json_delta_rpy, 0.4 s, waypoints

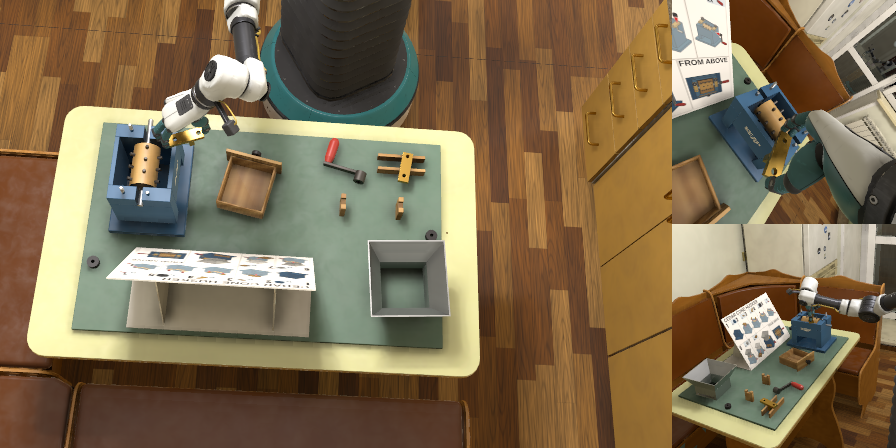R 411 -681 230, -5 2 -100, -15 -99 -1, 75, tips 15 4 125, 24 93 126, 7 93 125, -11 43 56, -22 42 51. Base. Camera 1202 -860 1817, -27 22 -94, 47 88 8

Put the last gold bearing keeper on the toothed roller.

{"arm": {"position": {"x": -74.6, "y": -73.0, "z": 14.3}, "rotation": {"roll": -1.5, "pitch": -2.7, "yaw": -18.9}, "grip": 0.63, "thumb": {"thumb_x": 1.0, "thumb_y": 20.8, "thumb_z": -0.2}, "index": {"index_x": -0.6, "index_y": -9.7, "index_z": 0.7}, "middle": {"middle_x": -0.3, "middle_y": -11.8, "middle_z": -1.0}, "ring": {"ring_x": -0.2, "ring_y": 0.3, "ring_z": -0.3}, "little": {"little_x": 0.7, "little_y": -0.9, "little_z": 0.6}}, "base": {"forward": -0.1, "left": 0.0, "turn_left": 0.0}}
